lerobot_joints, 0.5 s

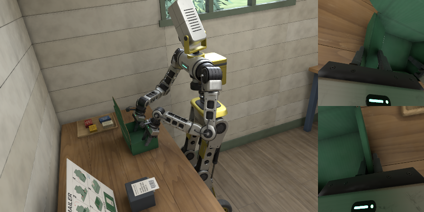R joints 24 21 -48 99 12 -83 40, 461 -115 22, 42 -3 -91, 11 -99 8, 14. L joints 10 20 -30 114 15 -84 46, 431 122 67, 46 -15 -88, 10 -97 22, 40. Torso joints 464. Base. Camera 585 1304 892, -19 -87 -45, -96 27 -10
{"right_j1.pos": 23.5, "right_j2.pos": 21.2, "right_j3.pos": -47.6, "right_j4.pos": 98.6, "right_j5.pos": 12.3, "right_j6.pos": -83.1, "right_j7.pos": 40.4, "right_grip.pos": 13, "left_j1.pos": 9.8, "left_j2.pos": 20.1, "left_j3.pos": -30.2, "left_j4.pos": 114.4, "left_j5.pos": 14.6, "left_j6.pos": -84.1, "left_j7.pos": 45.6, "left_grip.pos": 36, "t1.pos": 463.6, "forward.pos": 0.0, "left.pos": 0.0, "turn_left.pos": 0.0}

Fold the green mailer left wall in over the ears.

{"right_j1.pos": 22.5, "right_j2.pos": 21.2, "right_j3.pos": -48.6, "right_j4.pos": 96.7, "right_j5.pos": 9.7, "right_j6.pos": -80.0, "right_j7.pos": 41.4, "right_grip.pos": 10, "left_j1.pos": 14.5, "left_j2.pos": 16.5, "left_j3.pos": -39.4, "left_j4.pos": 106.6, "left_j5.pos": 2.0, "left_j6.pos": -91.2, "left_j7.pos": 46.2, "left_grip.pos": 30, "t1.pos": 462.4, "forward.pos": 0.1, "left.pos": -0.1, "turn_left.pos": 0.0}
